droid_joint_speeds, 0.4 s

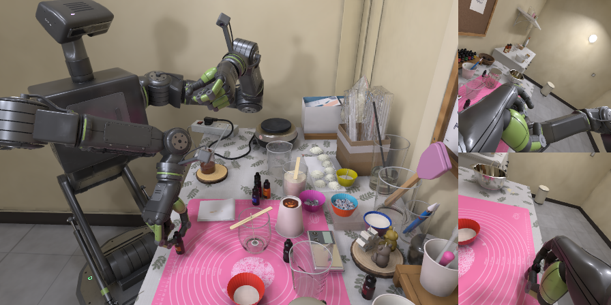R joints 110 -1 -117 86 -96 93 -20, 520 -13 48, 26 9 -96, 32 -95 0, 5, tips 18 32 107, 18 59 109, 7 45 63, -10 43 56, -22 42 51. L joints 67 54 -30 110 109 -61 64, 435 112 329, -24 -91 -34, -97 26 0, 17, tips 17 -25 107, 17 -69 108, 6 -44 74, -10 -40 66, -21 -39 59. Torso joints 235. Camera 1001 -206 550, -70 52 -49, 62 78 -7

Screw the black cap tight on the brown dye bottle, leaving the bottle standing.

[-0.05, -0.02, 0.04, -0.09, 0.02, 0.08, -0.12, 1.00, 0.000, 0.000, 0.000, 0.000, 0.000, 0.000, 0.000, 0.000, 0.000, 0.000, 0.000, 0.000, 0.000, 0.000, 0.000, 0.00, 0.00, 0.00, 0.00, 0.00, 0.00, 0.00, 0.82, 0.000, 0.000, 0.000, 0.000, 0.000, 0.000, 0.000, 0.000, 0.000, 0.000, 0.000, 0.000, 0.000, 0.000, 0.000, 0.000]
